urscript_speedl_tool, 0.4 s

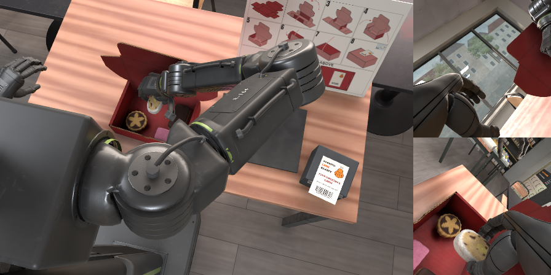R -152 893 392, 2 100 6, -94 0 34, 36, tips 12 13 104, 20 61 105, 5 62 105, -9 36 47, -18 35 42. L -439 798 413, 39 70 59, -47 71 -53, 48, tips 13 -9 104, 17 -69 106, 3 -70 105, -10 -70 102, -23 -72 92. Base. Camera 1812, -1 95 30, 100 1 0

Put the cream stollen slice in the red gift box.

speedl(in_tool([0.006, 0.001, 0.093, 0.00, 0.00, 0.00]), a=5) # right
rq_move(189) # right
set_thumb([0.000, 0.000, 0.000]) # right
set_index([0.000, 0.000, 0.000]) # right
set_middle([0.000, 0.000, 0.000]) # right
set_ring([0.000, 0.000, 0.000]) # right
set_little([0.000, 0.000, 0.000]) # right
speedl(in_tool([0.000, 0.000, 0.000, 0.00, 0.00, 0.00]), a=5) # left
rq_move(104) # left
set_thumb([0.000, 0.000, 0.000]) # left
set_index([0.000, 0.000, 0.000]) # left
set_middle([0.000, 0.000, 0.000]) # left
set_ring([0.000, 0.000, 0.000]) # left
set_little([0.000, 0.000, 0.000]) # left
set_base([0.000, 0.000, 0.000])
